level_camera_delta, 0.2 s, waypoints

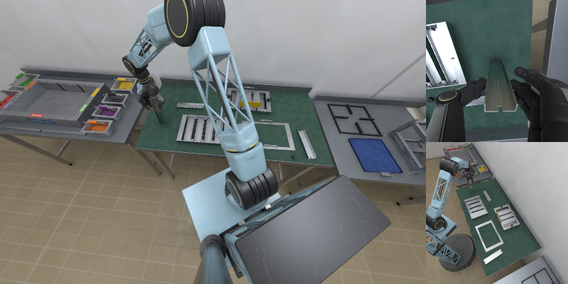R -367 661 670, 0 100 0, -96 0 28, 45, tips 0 -32 175, 30 44 178, 0 36 179, -30 44 178. Base. Camera 836, 0 86 51, 100 0 0

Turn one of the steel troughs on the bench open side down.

R490536463499500500485t500507498i500500500m500488498r500500500 B500500500
